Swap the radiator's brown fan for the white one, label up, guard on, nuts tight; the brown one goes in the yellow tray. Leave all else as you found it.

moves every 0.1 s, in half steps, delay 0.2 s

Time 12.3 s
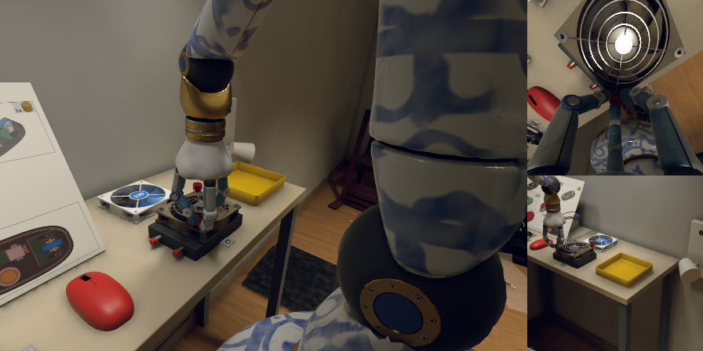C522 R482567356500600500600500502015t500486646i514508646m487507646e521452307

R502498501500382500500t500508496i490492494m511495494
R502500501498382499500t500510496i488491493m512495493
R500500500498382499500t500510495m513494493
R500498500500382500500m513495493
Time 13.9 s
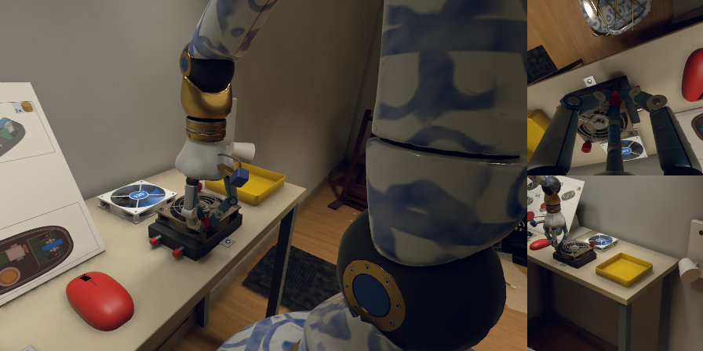C522 R482567357500600500409500458014t500486646i513508646m487506646e523452309

R499498497500380500500
R499498497500382500500
R501498498501382498500
R501498498501382498500
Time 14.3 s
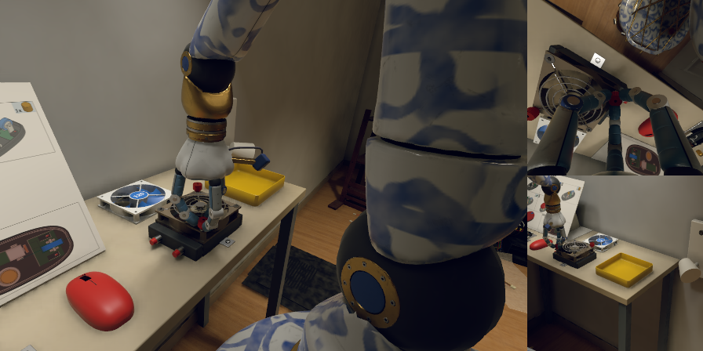C522 R482567356499600500476500403014t500485646i514507646m487507645e523452309

R501498498498390499500t500508496i491494495m509497496
R501498498498430499500t500503499i497498499m503499499
R501496498500476500500t500499500i501500500m499500500
Rt500499500i501500500m499501500
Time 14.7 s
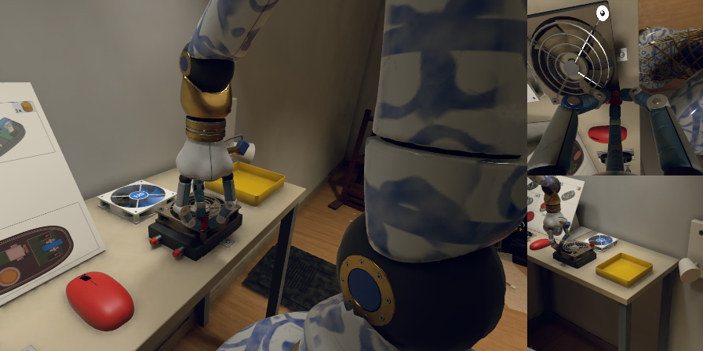C522 R482567356500600500548500412015t500485646i514508646m487507646e523452309

R500498500500500500500t500498499i501501499m499501499
Rt500498499i502501499m498502499
Rt500497500i503502500m497502500
R500500500500508500500t500497500
